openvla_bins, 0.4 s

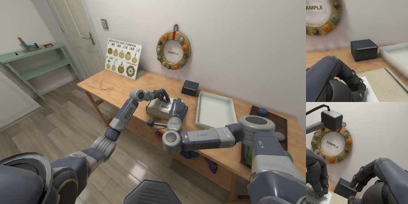R 121 22 575, 15 -8 99, 31 -94 -13, 14, tips 15 32 124, 24 61 125, 6 61 125, -10 41 66, -22 39 60. L 100 -8 697, 64 58 50, -38 80 -46, 0, tips 15 -41 124, 23 -50 125, 6 -50 125, -10 -41 61, -22 -40 55. Base. Camera 1397, 0 -70 -72

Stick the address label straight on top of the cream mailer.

169 122 95 129 147 145 38 128 128 128 128 128 128 128 128 128 128 128 128 128 128 128 125 128 115 128 128 128 1 128 128 128 128 128 128 128 128 128 128 128 128 128 128 128 128 128 128
